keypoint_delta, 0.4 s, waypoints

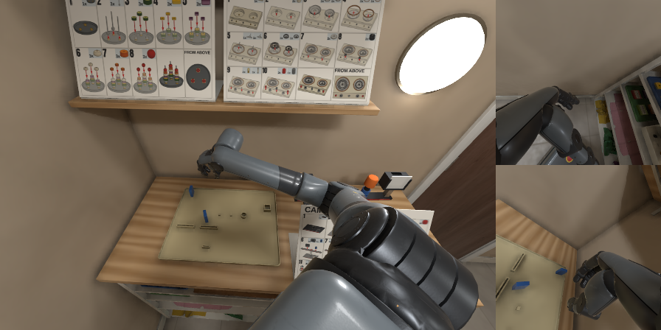R -145 530 538, 6 98 16, -91 -1 41, 29, tips 17 24 123, 26 70 125, 6 69 124, -13 41 66. L -358 930 -129, 41 60 69, 81 -59 3, 96, tips 17 13 122, 29 -106 123, 6 -107 125, -18 -107 121. Base. Head -40 42. Camera 1656, 0 67 74, 100 0 0

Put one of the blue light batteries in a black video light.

R370536573491496543473497498t500500500i500500500m500500500r500500500 L500500500 B500500500
